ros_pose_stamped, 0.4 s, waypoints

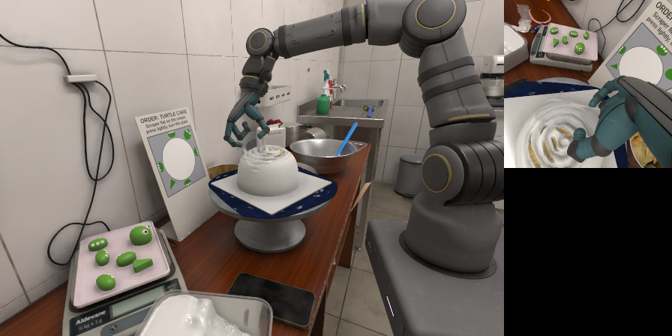R 441 -81 1027, -42 26 -87, 90 22 -37, 23, tips 13 15 91, 14 64 92, 5 38 52. Base. Camera 324 469 1182, 20 -91 -35, -98 -20 -3
pose: {position: {x: 0.4413, y: -0.0807, z: 1.0270}, orientation: {x: -0.622, y: -0.741, z: 0.037, w: 0.250}}
gripper: {position: 0.0233}
thumb: {thumb_x: 0.0131, thumb_y: 0.0152, thumb_z: 0.0910}
index: {index_x: 0.0139, index_y: 0.0642, index_z: 0.0917}
middle: {middle_x: 0.0049, middle_y: 0.0380, middle_z: 0.0523}
base: {forward: 0.0000, left: 0.0000, turn_left: 0.000}

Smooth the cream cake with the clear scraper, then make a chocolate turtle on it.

pose: {position: {x: 0.4167, y: -0.0679, z: 1.0328}, orientation: {x: -0.358, y: -0.919, z: 0.048, w: 0.156}}
gripper: {position: 0.0084}
thumb: {thumb_x: 0.0134, thumb_y: 0.0221, thumb_z: 0.0891}
index: {index_x: 0.0148, index_y: 0.0571, index_z: 0.0896}
middle: {middle_x: 0.0049, middle_y: 0.0380, middle_z: 0.0522}
base: {forward: -0.0001, left: 0.0001, turn_left: 0.000}
